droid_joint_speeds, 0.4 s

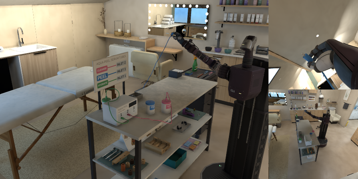R joints 104 131 -67 108 -5 -27 147, 186 -652 1409, 90 -35 26, -44 -70 56, 8, tips 13 31 103, 20 53 105, 5 51 104, -9 35 47, -18 35 43. Torso joints 675. Base. Camera 1569 994 1713, -48 -80 -35, -85 52 0

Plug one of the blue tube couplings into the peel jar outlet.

[0.01, -0.02, -0.02, -0.03, -0.02, 0.02, 0.00, 1.00, 0.000, 0.000, 0.000, 0.000, 0.000, 0.000, 0.000, 0.000, 0.000, 0.000, 0.000, 0.000, 0.000, 0.000, 0.000, 0.000, -0.092, 0.210, -0.034]
